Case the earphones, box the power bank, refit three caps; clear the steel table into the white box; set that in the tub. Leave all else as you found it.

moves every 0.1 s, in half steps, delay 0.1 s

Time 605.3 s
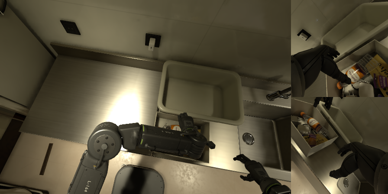C568 R613665235500600500491500600058t513504604i520574605m505574605r491534555l482532550e624640140 L557665280508600499490500400078t513506605i517415605m503416605r489415602l477416588e475607258

R498448499e500446500 L498448499e503448499
R498466499e499458497 L498466499e504462501
hold
hold
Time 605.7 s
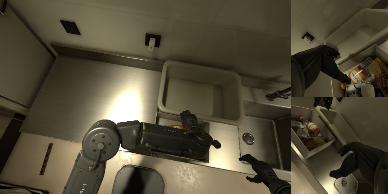C568 R613658235500600500491500600058t513504604i520574605m505574605r491534555l482532550e624634140 L557657280508600499490500400078t513506605i517415605m503416605r489415602l477416588e476601258

hold
hold
hold
B500496500
B500487500
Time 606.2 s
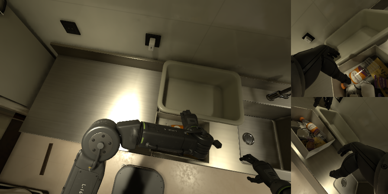C568 R613657235500600500491500600058t513504604i520574605m505574605r491534555l482532550e624633140 L557657280508600499490500400078t513506605i517415605m503416605r489415602l477416588e476600258

B500476500
B500467500
B500459500
B500452500
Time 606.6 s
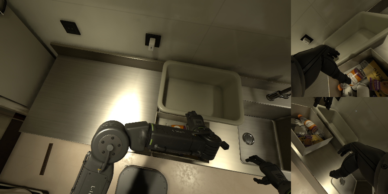C568 R621657233500600500491500600058t513504604i520574605m505574605r491534555l482532550e633633138 L566657279508600499490500400078t513506605i517415605m503416605r489415602l477416588e485600257

B500447499
B500445499
B501446500
B501448500
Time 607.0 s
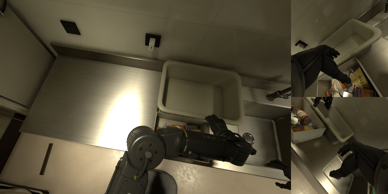C568 R644657229500600500491500600058t513504604i520574605m505574605r491534555l482532550e655633134 L589657274508600499490500401078t513506605i517415605m503416605r489415602l477416588e507600253

B500452500
B500458500
B500465500
B500474499
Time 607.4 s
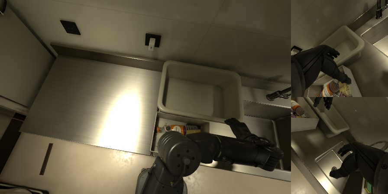C568 R667657225500600500491500600058t513504604i520574605m505574605r491534555l482532550e680633130 L612657270507600499490500401078t513506605i517415605m503416605r489415602l477416588e531600249

B500485500
hold
hold
hold
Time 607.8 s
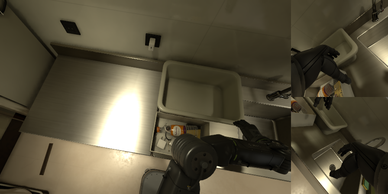C568 R673657224500600500491500600058t513504604i520574605m505574605r491534555l482532550e683633130 L617657270508600499490500401078t513506605i517415605m503416605r489415602l477416588e535600248

hold
hold
L502500497
hold
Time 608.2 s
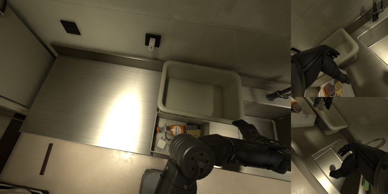C568 R673657224500600500491500600058t513504604i520574605m505574605r491534555l482532550e683633129 L617657269508600499490500401078t513506605i517415605m503416605r489415602l477416588e535600248

hold
hold
hold
hold
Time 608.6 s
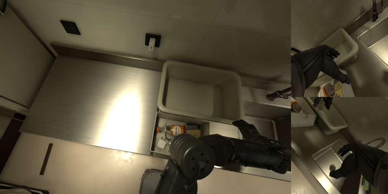C568 R672657224500600500491500600058t513504604i520574605m505574605r491534555l482532550e683633130 L617657269508600499490500401078t513506605i517415605m503416605r489415602l477416588e535600248

hold
Rt500498500i500503500m500502500r500499502
Rt500493500i499508500m499506500r500499515l501498506
Rt500489499i498512499m499511500r498515538l500504527
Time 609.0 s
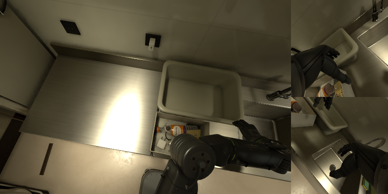C568 R672657224500600500491500600060t513503604i520576606m505575605r491533557l482532550e683633130 L617657269508600499490500401078t513506605i517415605m503416605r489415602l477416588e535600248

Rt500488499i498511499m498513500r497543544l497527540
Rr498556530l493553530
Ri499503499r500539510l494550510
Rr501520499l498528497
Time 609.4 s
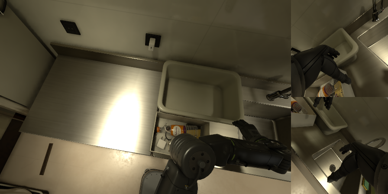C568 R672657224500600500491500600080t513490603i518589604m503589606r489578604l477568593e683633130 L617657269508600499490500401078t513506605i517415605m503416605r489415602l477416588e535600248

Rr500507499l500511495
R491500503499498497500t500508501i500497500m500497499r500498499l500495502 L491500499502504501500t500496500i500503500m500503500r500504500l500503502
R470504516500488493500t500513501i500492500m500491500r500490500l500489503 L468504501504514505500t500490500i500509500m500509500r500509500l500508503e476486503
R442510533501476484500t500515501i500491500m500488500r500489500l500491504 L440512503507526512500t500488500i500511500m500512500r500512500l500510504e450470503
